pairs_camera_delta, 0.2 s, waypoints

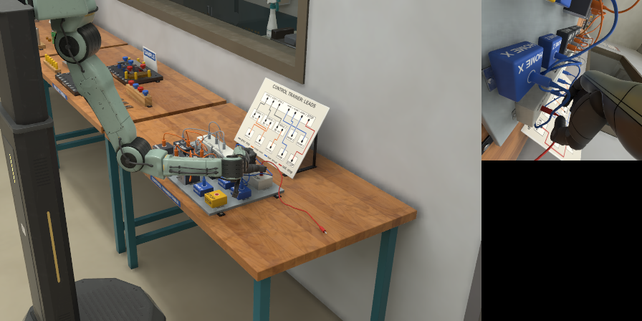R 69 15 2194, 76 7 65, -59 -36 73, 12, tips 22 34 129, 23 78 131, 8 52 90, -13 48 80. Base. Camera 1078, 1 -90 -44

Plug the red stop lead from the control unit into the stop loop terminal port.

position x=-19 y=-63 z=-53 rotation rx=+0.0 ry=-0.1 rz=-0.1 grip=-1 thumb thumb_x=+0 thumb_y=+1 thumb_z=+0 index index_x=+0 index_y=-1 index_z=+0 middle middle_x=+0 middle_y=+0 middle_z=+0 ring ring_x=+0 ring_y=+0 ring_z=+0 | base forward=+0 left=+0 turn_left=+0.0
